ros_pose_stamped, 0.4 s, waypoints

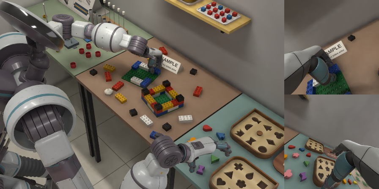R 596 -498 187, 37 -4 -93, 92 -11 38, 119, tips 21 -14 152, 30 130 154, 6 130 155. L 781 243 31, 3 1 -100, -90 -44 -3, 26, tips 21 -36 153, 29 -82 154, 6 -82 154. Base. Camera 4 -1107 1281, 34 65 -68, 89 -46 -1
right_pose: {position: {x: 0.5960, y: -0.4975, z: 0.1873}, orientation: {x: 0.734, y: 0.652, z: 0.128, w: 0.143}}
right_gripper: {position: 0.1190}
right_thumb: {thumb_x: 0.0213, thumb_y: -0.0136, thumb_z: 0.1519}
right_index: {index_x: 0.0299, index_y: 0.1296, index_z: 0.1536}
right_middle: {middle_x: 0.0058, middle_y: 0.1303, middle_z: 0.1545}
left_pose: {position: {x: 0.7810, y: 0.2428, z: 0.0305}, orientation: {x: -0.848, y: 0.530, z: -0.010, w: 0.010}}
left_gripper: {position: 0.0256}
left_thumb: {thumb_x: 0.0213, thumb_y: -0.0356, thumb_z: 0.1525}
left_index: {index_x: 0.0292, index_y: -0.0817, index_z: 0.1542}
left_middle: {middle_x: 0.0059, middle_y: -0.0816, middle_z: 0.1539}
base: {forward: 0.0000, left: 0.0000, turn_left: 0.000}

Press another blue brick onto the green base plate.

right_pose: {position: {x: 0.5985, y: -0.4969, z: 0.1870}, orientation: {x: 0.734, y: 0.652, z: 0.127, w: 0.142}}
right_thumb: {thumb_x: 0.0212, thumb_y: -0.0135, thumb_z: 0.1519}
right_index: {index_x: 0.0300, index_y: 0.1295, index_z: 0.1536}
right_middle: {middle_x: 0.0057, middle_y: 0.1302, middle_z: 0.1545}
left_pose: {position: {x: 0.7806, y: 0.2423, z: 0.0321}, orientation: {x: -0.847, y: 0.531, z: -0.007, w: 0.010}}
left_gripper: {position: 0.0286}
left_thumb: {thumb_x: 0.0209, thumb_y: -0.0335, thumb_z: 0.1519}
left_index: {index_x: 0.0292, index_y: -0.0827, index_z: 0.1542}
left_middle: {middle_x: 0.0055, middle_y: -0.0827, middle_z: 0.1541}
base: {forward: 0.0001, left: 0.0000, turn_left: 0.000}
